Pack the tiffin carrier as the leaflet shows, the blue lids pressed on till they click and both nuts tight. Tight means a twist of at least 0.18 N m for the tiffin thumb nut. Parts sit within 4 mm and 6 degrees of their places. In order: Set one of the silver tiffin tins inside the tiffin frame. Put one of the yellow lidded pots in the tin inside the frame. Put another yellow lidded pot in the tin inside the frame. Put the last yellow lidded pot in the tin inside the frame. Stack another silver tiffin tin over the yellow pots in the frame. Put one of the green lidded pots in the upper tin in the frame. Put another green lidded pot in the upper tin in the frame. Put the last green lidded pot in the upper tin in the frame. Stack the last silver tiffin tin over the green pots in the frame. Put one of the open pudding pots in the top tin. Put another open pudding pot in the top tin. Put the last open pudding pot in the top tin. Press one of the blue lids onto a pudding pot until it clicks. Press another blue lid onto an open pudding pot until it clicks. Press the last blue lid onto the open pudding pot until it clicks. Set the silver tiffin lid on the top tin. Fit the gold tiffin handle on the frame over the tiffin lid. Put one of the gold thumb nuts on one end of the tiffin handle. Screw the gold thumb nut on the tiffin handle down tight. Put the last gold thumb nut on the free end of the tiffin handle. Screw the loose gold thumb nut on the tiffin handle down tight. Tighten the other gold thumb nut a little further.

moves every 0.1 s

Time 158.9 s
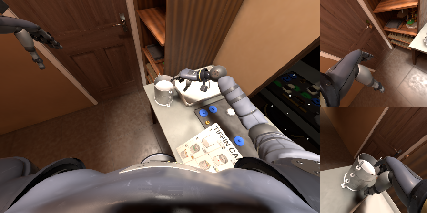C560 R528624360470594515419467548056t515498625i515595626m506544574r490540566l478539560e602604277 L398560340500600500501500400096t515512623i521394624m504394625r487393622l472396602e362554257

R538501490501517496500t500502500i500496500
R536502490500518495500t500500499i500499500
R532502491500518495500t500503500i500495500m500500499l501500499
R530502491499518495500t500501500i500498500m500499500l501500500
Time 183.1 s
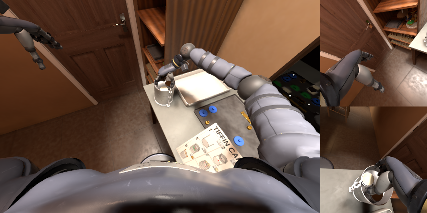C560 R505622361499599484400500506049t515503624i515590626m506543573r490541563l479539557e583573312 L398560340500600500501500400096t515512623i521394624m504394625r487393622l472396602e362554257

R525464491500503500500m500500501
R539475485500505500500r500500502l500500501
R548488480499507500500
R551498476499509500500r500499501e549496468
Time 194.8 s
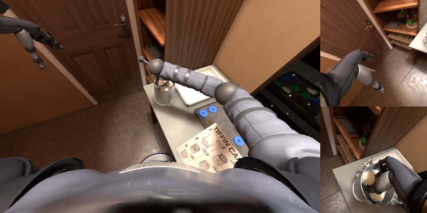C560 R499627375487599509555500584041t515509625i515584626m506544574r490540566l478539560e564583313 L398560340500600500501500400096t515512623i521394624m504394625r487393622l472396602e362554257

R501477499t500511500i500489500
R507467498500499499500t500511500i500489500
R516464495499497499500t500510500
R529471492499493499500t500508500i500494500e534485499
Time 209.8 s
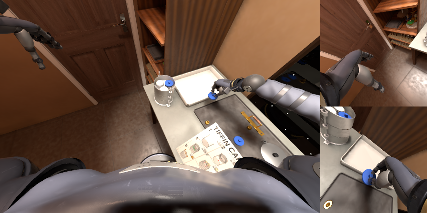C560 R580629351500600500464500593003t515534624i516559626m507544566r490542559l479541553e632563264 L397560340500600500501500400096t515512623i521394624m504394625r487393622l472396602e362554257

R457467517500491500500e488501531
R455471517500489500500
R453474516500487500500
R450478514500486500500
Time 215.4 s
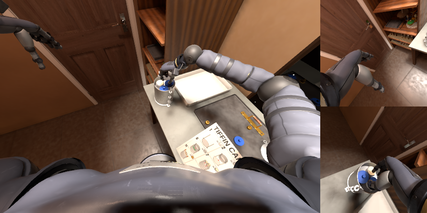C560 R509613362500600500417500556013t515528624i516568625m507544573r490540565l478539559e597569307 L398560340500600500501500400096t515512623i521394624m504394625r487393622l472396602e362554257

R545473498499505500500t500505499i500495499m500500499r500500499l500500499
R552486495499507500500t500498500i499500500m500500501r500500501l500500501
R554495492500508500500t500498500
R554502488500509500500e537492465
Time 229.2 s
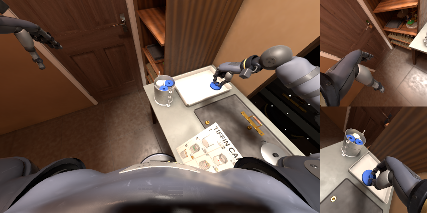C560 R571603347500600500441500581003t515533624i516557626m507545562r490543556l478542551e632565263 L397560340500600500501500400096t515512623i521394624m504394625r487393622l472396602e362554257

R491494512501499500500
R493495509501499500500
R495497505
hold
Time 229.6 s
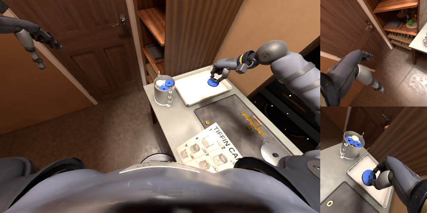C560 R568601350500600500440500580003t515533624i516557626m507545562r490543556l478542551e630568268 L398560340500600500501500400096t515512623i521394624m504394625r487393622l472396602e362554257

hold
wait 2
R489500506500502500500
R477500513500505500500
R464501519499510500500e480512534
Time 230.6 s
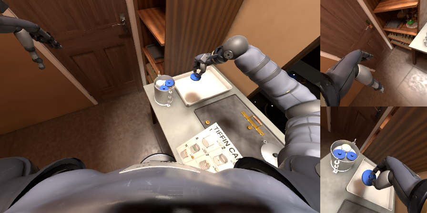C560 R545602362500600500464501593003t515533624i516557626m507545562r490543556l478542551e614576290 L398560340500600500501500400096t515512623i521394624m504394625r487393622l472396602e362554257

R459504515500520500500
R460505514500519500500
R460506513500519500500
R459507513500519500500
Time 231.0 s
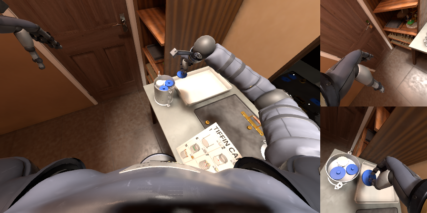C560 R528604368500600499492501600003t515533624i516557626m507545562r490543556l478542551e595580303 L398560340500600500501500400096t515512623i521394624m504394625r487393622l472396602e362554257

R458509511500519499500
R456512510501519499500
R454516510501518500500e446503516
R456522508500515500500e449503511
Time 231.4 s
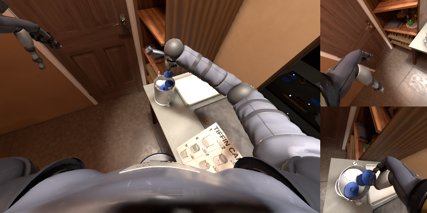C560 R509609373500600500520500598003t515533624i516557626m507545562r490543556l478542551e573582312 L398560340500600500501500400096t515512623i521394624m504394625r487393622l472396602e362554257

R462526506500512500500
R477526503500507500500
R491522500
R500513499
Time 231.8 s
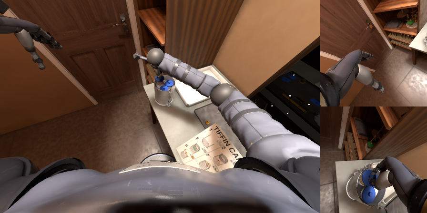C560 R498620375500600499531501595003t515533624i516557626m507545562r490543556l478542551e561585312 L398560340500600500501500400096t515512623i521394624m504394625r487393622l472396602e363554257

R501504500501500500500
hold
hold
hold
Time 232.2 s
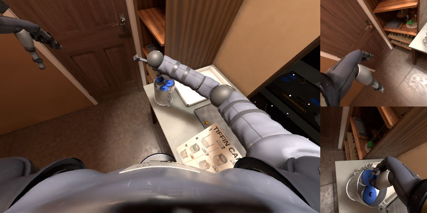C560 R498621375500600500531500595003t515533624i516557626m507545562r490543556l478542551e560586312 L398560340500600500501500400096t515512623i521394624m504394625r487393622l472396602e362554257

hold
hold
hold
hold
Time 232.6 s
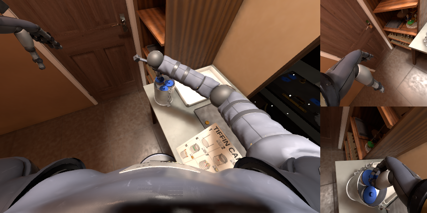C560 R498621375500600500531500595003t515533624i516557626m507545562r490543556l478542551e560586312 L397560340500600500501500400096t515512623i521394624m504394625r487393622l472396602e362554257

R501507500t503511497i502490496
R502513501
R502515501
R501513501
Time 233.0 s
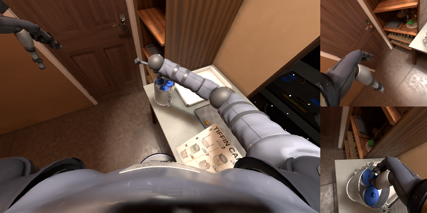C560 R499626375500600500531500595003t516534624i517557625m507545562r490543556l478542551e561588311 L397560340500600500501500400096t515512623i521394624m504394625r487393622l472396602e362554257

R500512500
R500510500
R500509500
R500508500t501511497i501491497
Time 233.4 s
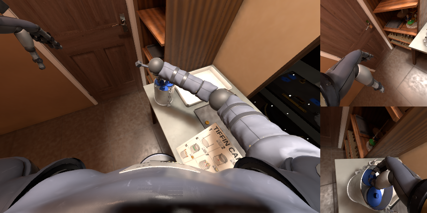C559 R498629376500600500531500595003t516533624i517557625m507545562r490543556l478542551e560590311 L398560340500600500501500400096t515512623i521394624m504394625r487393622l472396602e362554257

R501511500
R501514500
R501514500
Rt500511497i501489496
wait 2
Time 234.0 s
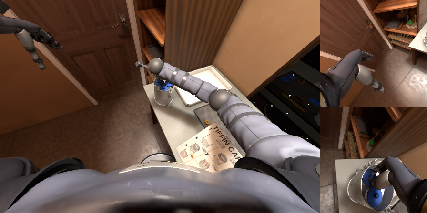C559 R498629376499600501531499595003t515533624i516557625m507545562r490543556l478542551e560590311 L397560340500600500501500400096t515512623i521394624m504394625r487393622l472396602e362554258

hold
R501512500t501505499i501495499
R501510500t501500500i500499500
R501509500t500498500i500502500
R501507500t500497500i500503500
R501502499t500496500i499505500
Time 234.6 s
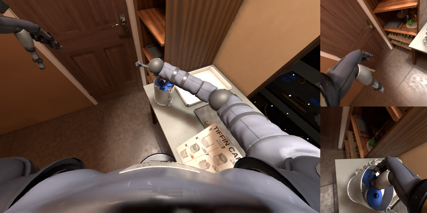C559 R498629376500600501531499595004t515532624i516557625m507545562r490543556l478542551e560590311 L397560340500600500501500400096t515512623i521394624m504394625r487393622l472396602e362554257

R501494500t500494501i499509501m500500502r500499502l500499501e502494503
R501482500t500493501i499510501m500499507r500497503l500498505
R500471500t500498500m500499505r500498506l500499504
R500471499i500502500m499499507r500499504l501498504
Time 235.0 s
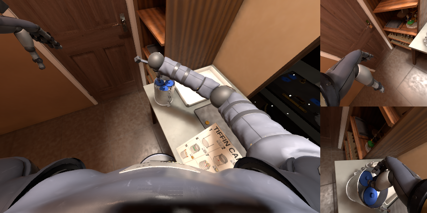C560 R499621375500600500531500595015t515526624i515568626m507544568r490540560l478540555e561587312 L397560340500600500501500400096t515512623i521394624m504394625r487393622l472396602e362554257

R500476500m499500505r500500503l501499504
R500487500m500500505r500500502l501499504
Rm500500502r500500502l500501503
R500500500m500500502r500500502l500500502
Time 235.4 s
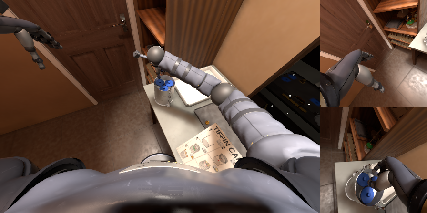C560 R499616375500600500531500595014t515527624i515567625m506544573r491540563l479539559e561584313 L398560340500600500501500400096t515512623i521394624m504394625r487393622l472396602e362554257

Rr500500502l500500501
Rr500500502e502497501
Re506488505
R500500500e509479508
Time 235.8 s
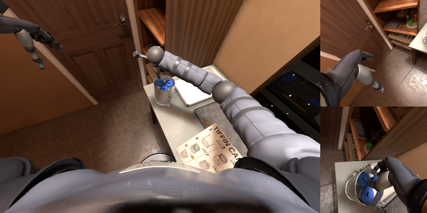C560 R499616375500600500531500595014t515527624i515567625m506543574r491540565l479539559e561582314 L397560340500600500501500400096t515512623i521394624m504394625r487393622l472396602e362554257

Re508473510
Re508472509
Re507471508
Re505471507
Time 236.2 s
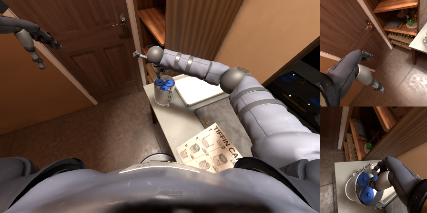C560 R499617375500600500531500595014t515527624i515567625m506543574r491540565l479539559e565570318 L397560340500600500501500400096t515512623i521394624m504394625r487393622l472396602e362554257

Re502478505
hold
hold
hold
Rt500498501i500503501m500500503
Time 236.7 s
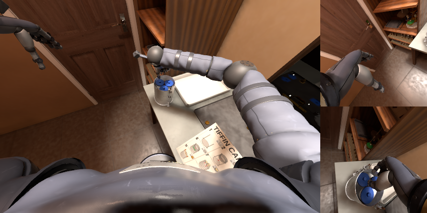C560 R499617375500600500531500595014t515527624i515567626m506543574r491540565l479539559e565565319 L398560340500600500501500400096t515512623i521394624m504394625r487393622l472396602e362554257

Rt499487502i500515502m499500516
Rt499473502i504528501m498517539
Rt500467499i505532498m498547547
Rt501473497i507524497m499560534
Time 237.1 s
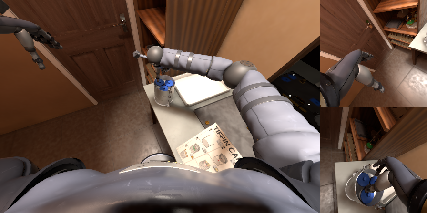C560 R499617375500600500531500595071t515498626i519598626m504570621r491540565l479539559e565565319 L398560340500600500501500400096t515512623i521394624m504394625r487393622l472396602e362554257

Ri505512497m502541513
Rt500493498m502524501
Rm502509499
R501500500t500502500i501499500m501498499
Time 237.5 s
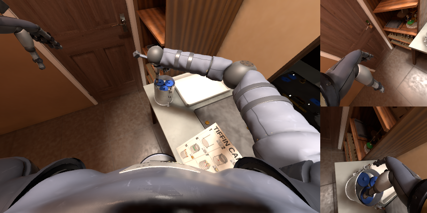C560 R499617375500600500531500595096t515488623i523601626m506605626r491540565l479539559e565565319 L398560340500600500501500400096t515512623i521394624m504394625r487393622l472396602e362554257

R509499502500501500500t500511502i501492500m500489500
R521498505500502500500t500513501i501492499m500488500
R536498507500505500500t500514501i500494499m500488500
R548500509500507500500t500511500i500493499m500488500
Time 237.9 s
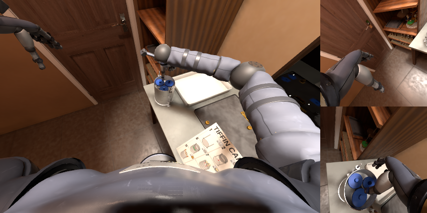C560 R507616377500600500535500594076t515501625i524592626m506592625r491540565l479539559e572565318 L398560340500600500501500400096t515512623i521394624m504394625r487393622l472396602e362554257

R554501508500509500500t500511500i500489500m500488500e535498491
R556501506500510500500t500511500i500489500m500488500e536496489
R556500504500512500500t500510500i500489500m500488500e534496488
R556501502500513500500t500510500i500488500m500495500
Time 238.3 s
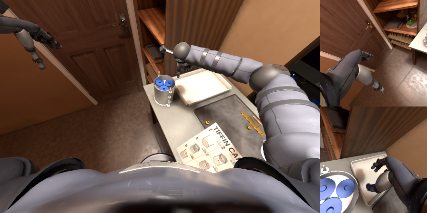C560 R533616380500600500550500586047t515515625i524579626m506575625r491540565l479539559e586564314 L397560340500600500501500400096t515512623i521394624m504394625r487393622l472396602e362554257

R556501498500514500500t500508500i500495500m500495500
R557502495500514500500t500503500i500495500m500497500
R556503492500515500500t500503500e529498483
R555503490500516499500t500504499i500495499m500497499
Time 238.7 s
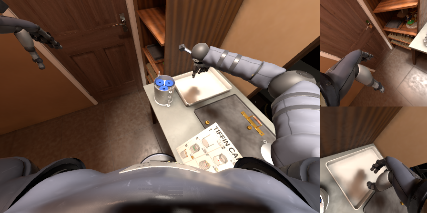C560 R554617378500600500566500575037t515521625i524572626m506572625r491540565l479539559e600564306 L397560340500600500501500400096t515512623i521394624m504394625r487393622l472396602e362554257

R554503486500517499500t500502500i500499500m500499500
R554504483499518500500
R553504480499518500500m500501500
R551505477500518500500e524497477
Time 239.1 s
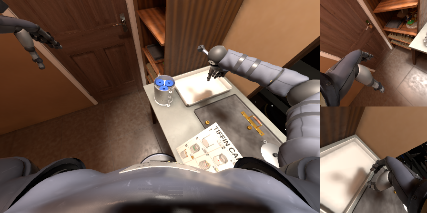C560 R577619372500600500583500556034t515523625i524571626m506571625r491540565l479539559e611564297 L398560340500600500501500400096t515512623i521394624m504394625r487393622l472396602e362554257

R549506474500518500500e524496475
R548506471499518500500e523496474
R547507469499517499500
R545507467500517499500
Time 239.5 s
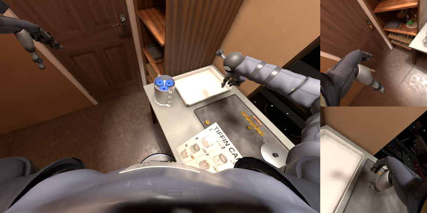C560 R601622358500600500596500530034t515522625i524571626m506571625r491540565l479539559e621563286 L397560340500600500501500400096t515512623i521394624m504394625r487393622l472396602e362554257

R543507465500517500500
R542507463500517500500
R540508461499516500500
R538509460499515500500
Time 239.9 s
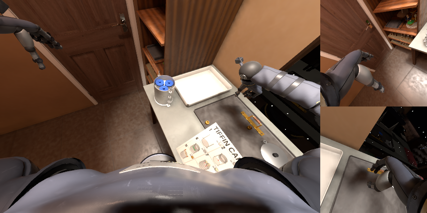C560 R616625344500600500600500508034t515522625i524571626m506571625r491540565l479539559e629561272 L397560340500600500501500400096t515512623i521394624m504394625r487393622l472396602e362554257

R537509459500514500500
R536510458500514500500
R534510456499513500500
R532511455499512500500
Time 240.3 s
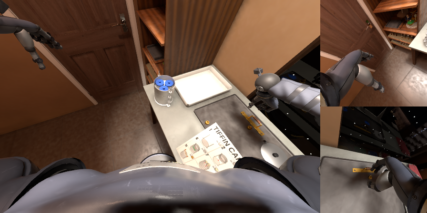C560 R633629323500600500599500486034t515522625i524571626m506571625r491540565l479539559e635557257 L397560340500600500501500400096t515512623i521394624m504394625r487393622l472396602e362554257

R530512454500511500500
R530512454500511500500
R529512453500510500500
R527514453500510500500
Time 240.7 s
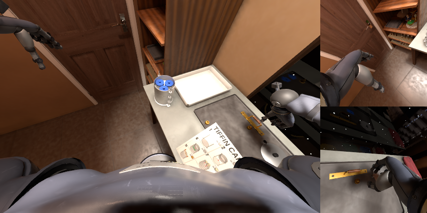C560 R645634306500600500596500472034t515522625i524571626m506571625r491540565l479539559e637550243 L397560340500600500501500400096t515512623i521394624m504394625r487393622l472396602e362554257

R526515453499509500500
R525517453499508500500e500485476
R524519453500507499500e499488477
R522521453500506499500
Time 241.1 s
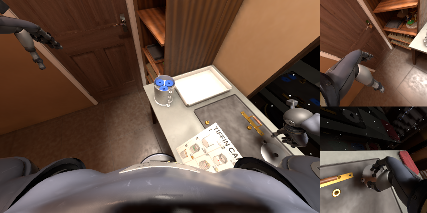C560 R657643283500600500591500460034t515522625i524571626m506571625r491540565l479539559e637544233 L398560340500600500501500400096t515512623i521394624m504394625r487393622l472396602e362554257

R520525456500505500500
R518528461500504500500
R512527473500503500500
R506523485
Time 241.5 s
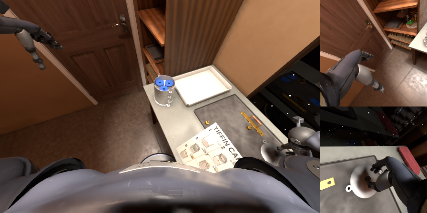C559 R663654269500600500589500455034t515522625i524571626m506571625r491540565l479539559e637543231 L397560340500600500501500400096t515512623i521394624m504394625r487393622l472396602e362554257

R502514495
hold
R499500500
hold
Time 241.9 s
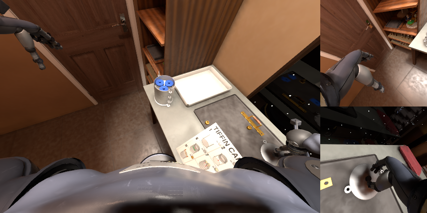C560 R663657268500600500589500455034t515522625i524571626m506571625r491540565l479539559e637544233 L397560340500600500501500400096t515512623i521394624m504394625r487393622l472396602e362554257

hold
hold
R499508498500501500500t500506500i500494500m500496501
R497515496
R498517497t500506500i500494500m500495500
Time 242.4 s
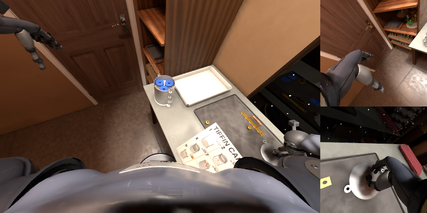C560 R663660267500600500589500454027t515526625i524567626m506569626r491540565l479539559e637546235 L397560340500600500501500400096t515512623i521394624m504394625r487393622l472396602e362554257

R500514499t500506500i500494500m500494500
R500509500t500505500i500494500m500494500
Rt500502500i500494500m500494500
Rt500500499i500498499m500494499
